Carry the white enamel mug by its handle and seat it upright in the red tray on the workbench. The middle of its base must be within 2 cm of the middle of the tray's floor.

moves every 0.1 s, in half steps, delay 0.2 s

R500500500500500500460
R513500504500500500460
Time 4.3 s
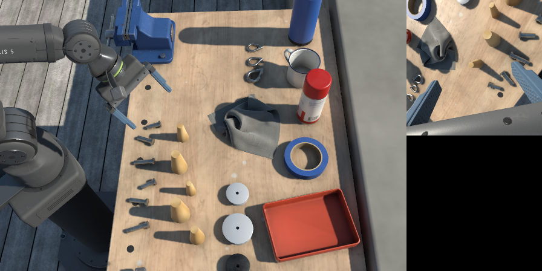C561 R455712383546588485429526435110

R530502512500500502460
R551504524498500502500
R569506535494502503500
R579506546492502503460
R588506555492500503474
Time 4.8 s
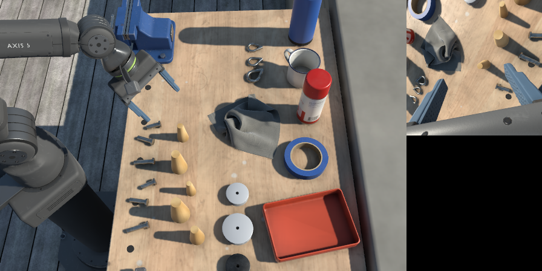C561 R463712386544588484428524435079

R586506557492500501500
R585508562490502501500
R585508564490502499500
R585510564490502499500
R583510566490502499500
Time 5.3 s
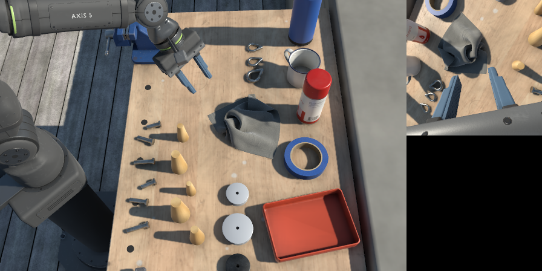C561 R486714402542587475427516434044

R583510568490502499500
R581510564490502497500
R585514568490504497500
R583514566490504497500
R581514566490502497500
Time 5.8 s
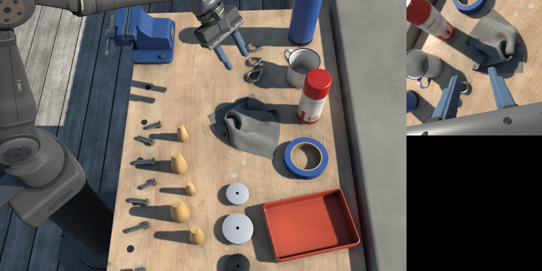C561 R510717420541584465425510435044

R581512566489502495500
R580516568489502493500
R577518565487504494500
R572520557487504494500
R554520539487504496500
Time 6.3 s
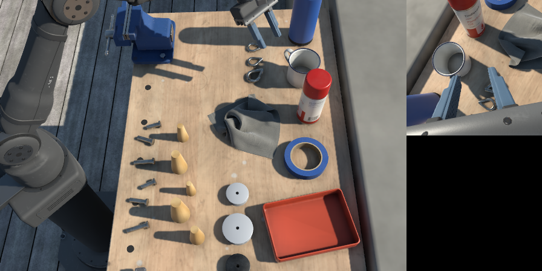C561 R532721438542579455423505436044

R531522520488506500500
R513514504492504501500
R504506501
hold
hold
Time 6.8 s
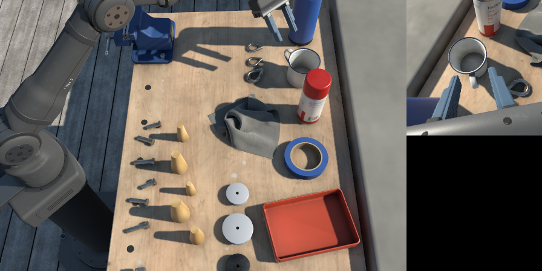C561 R542726445541573446420500440044

R500502500
R505522505
R508544513
R508568513
R507580505500498500500
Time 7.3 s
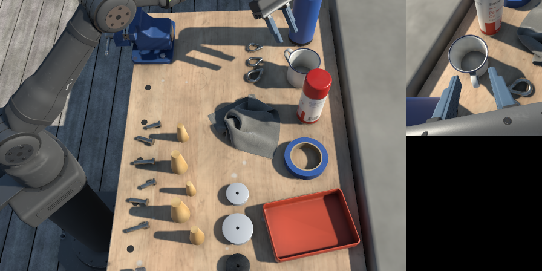C561 R543729446541573446420500439044

R510574497
R509556491
R509538491
R505520493
R503510496
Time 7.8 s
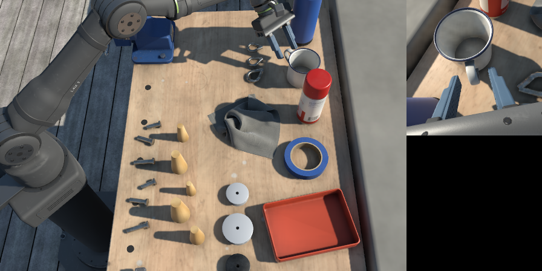C561 R545747446541573446421500439044

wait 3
R500500500500500500460
R500500500500500500460
R500500500500500500460
hold
hold
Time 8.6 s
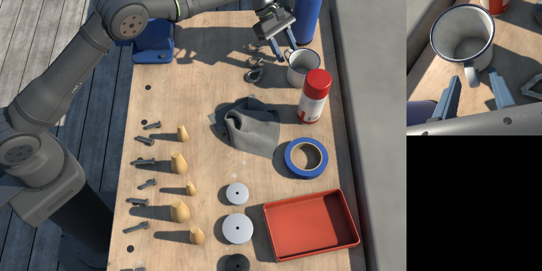C561 R546749445541573446421500439044

R500500500500500500477
hold
hold
R500494500
R500482500
R496466497
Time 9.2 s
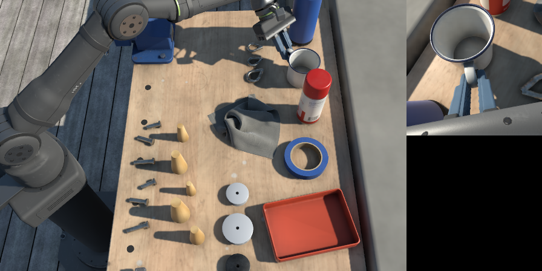C561 R546749445541573446421500439013

R489452493500498498500
R481450490500496498500
R474458485
R476472487
R489486493
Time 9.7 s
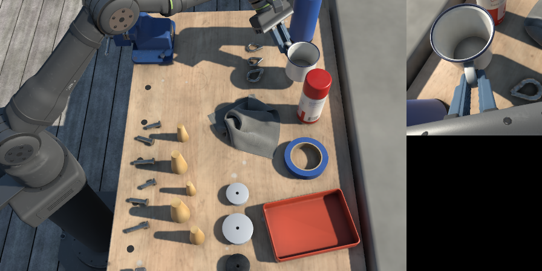C561 R543739444543573447422501437013

R498496500498500500500
R500500500
hold
R491494493
R472480484
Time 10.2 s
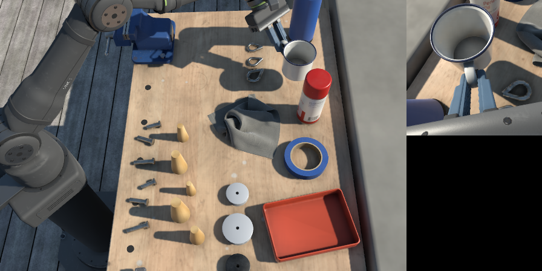C561 R540736442543573447422500437013

R451470468
R435466450500498500500
R430468430500496500500
R439474419500492500500
R451482405498490500500
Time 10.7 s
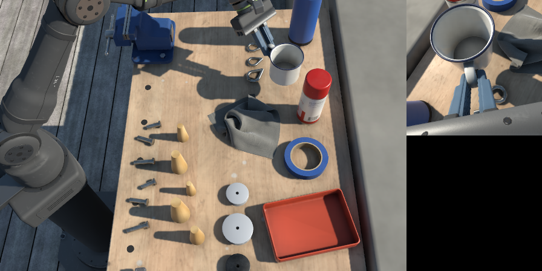C561 R528730433544573448423501436013

R467486399498490500500
R483492397500492502500
R495496398500492500500
R504500393498494500500
R508502394498496500500
